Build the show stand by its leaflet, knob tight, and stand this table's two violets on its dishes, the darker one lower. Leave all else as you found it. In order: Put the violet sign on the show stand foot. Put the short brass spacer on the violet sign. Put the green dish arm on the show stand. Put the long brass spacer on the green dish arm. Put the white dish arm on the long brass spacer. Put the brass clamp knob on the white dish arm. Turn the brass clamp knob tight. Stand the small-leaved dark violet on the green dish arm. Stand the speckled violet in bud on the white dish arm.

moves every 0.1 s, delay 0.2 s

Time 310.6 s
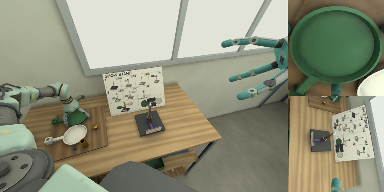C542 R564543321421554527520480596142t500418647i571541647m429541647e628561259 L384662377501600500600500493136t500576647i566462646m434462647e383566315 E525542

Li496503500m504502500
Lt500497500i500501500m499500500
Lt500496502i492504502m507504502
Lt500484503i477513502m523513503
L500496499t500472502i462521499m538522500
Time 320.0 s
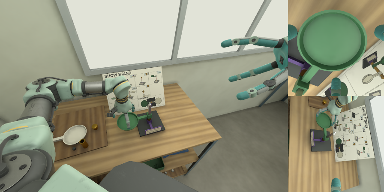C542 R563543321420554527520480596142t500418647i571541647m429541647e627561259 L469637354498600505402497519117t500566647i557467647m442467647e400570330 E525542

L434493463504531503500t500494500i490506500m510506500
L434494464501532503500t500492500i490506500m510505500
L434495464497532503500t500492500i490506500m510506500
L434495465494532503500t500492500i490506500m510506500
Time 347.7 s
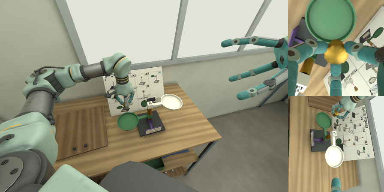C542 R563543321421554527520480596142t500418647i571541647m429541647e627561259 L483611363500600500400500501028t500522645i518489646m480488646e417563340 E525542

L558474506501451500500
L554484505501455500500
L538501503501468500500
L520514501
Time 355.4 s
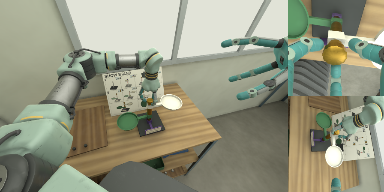C542 R563543321420554528520480596142t500418647i571541647m429541647e627561259 L509614367500600497532503595043t500530647i525485647m475485647e441552347 E525542

L499499499500432502500e504517500
L499498499500432502500
L500499499500432502500
L500499498500432502500
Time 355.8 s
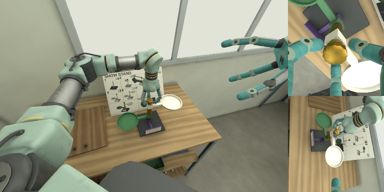C542 R563543321420554528520480596142t500418647i571541647m429541647e627561259 L508614367500600497462503592043t500530647i525485647m475485647e441557347 E525542

L500499498500432502500
L499499499500432502500
L499499499500432503500
L499499499500432503500
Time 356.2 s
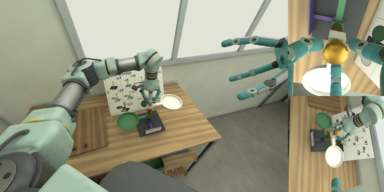C542 R563542321420554527520480596142t500418647i571541647m429541647e627561259 L509614367500600497407501536043t500530647i525485647m475485647e442562347 E525542

L500499499501432502500
L500498499501435502500
L500499498501454501500
L499498498500476501500
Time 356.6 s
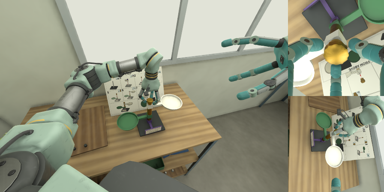C542 R563542321420554528520480596142t500418647i571541647m429541647e627561259 L509614367499600497410498457043t500530647i525485647m475485647e443567347 E525542

hold
L499498499
hold
hold
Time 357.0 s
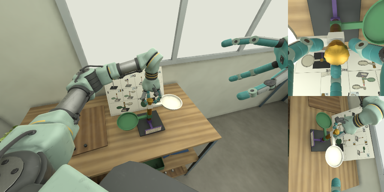C542 R563542321420554528520480596142t500418647i571541647m429541647e627561259 L508614367499600497427497432043t500530647i525485647m475485647e443568346 E525542

hold
hold
L499499499
L498499499
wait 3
Lt500495500i496502500m504502500
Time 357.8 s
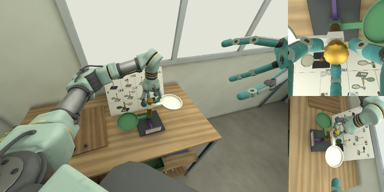C542 R563542321420554528520480596142t500418647i571541647m429541647e627561259 L508614367499600497426497432043t500530647i525485647m475485647e443568346 E525542

L500499499500501500500t500494500i496503500m504503500
Lt500494500i496503500m504503500
Lt500494500i496503500m505503500
Lt500499500i500500499m505502500
L499499499500503499500t500497499i498501499m501501499
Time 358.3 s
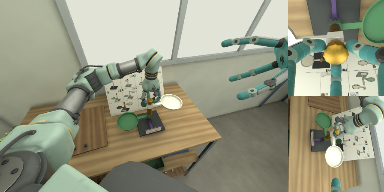C542 R563542321420554528520480596142t500418647i571541647m429541647e627561259 L508614367499600497426497433034t500525647i522487647m479488647e443568346 E525542

L499499499500522499500t500486494i484509493m514508493
L499499498500543498500t500476488i472516484m526515484
L500498499500559498500i474517484m526514484
L499498499500565498500t500476488i473518483m528515483
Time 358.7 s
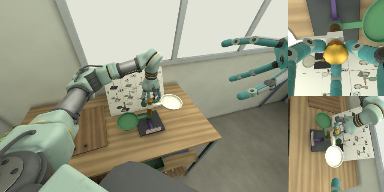C542 R563543321420554528520480596142t500418647i571541647m429541647e627561259 L508614367499600497413498450030t500522647i520487646m480490646e442567347 E525542

L499498499500568498500i473519482m528515482
L499498499500568498500t500475487i471520480m530516480
L500498499500568498500t500474486i470521478m532517478e502488501
L499498499499568498500t500473485i469522477m533517477
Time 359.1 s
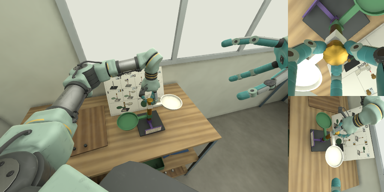C542 R563542321420554528520480596142t500418647i571541647m429541647e627561259 L508614367499600497401500517029t500522646i519487646m481490646e441561347 E525542

L499498499499569498500
L499498499499569498500i468523476m534518476
L499498499499568497500t500472484i467524474m535519474
L499498499499568497500
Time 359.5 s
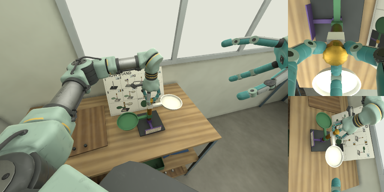C542 R563543321420554528520480596142t500418647i571541647m429541647e627561259 L508614367499600497444502583029t500521646i519487646m481489646e441557347 E525542

L499498499500568497500
L499498499500569498500
L499498499500569498500
L499498499499568498500
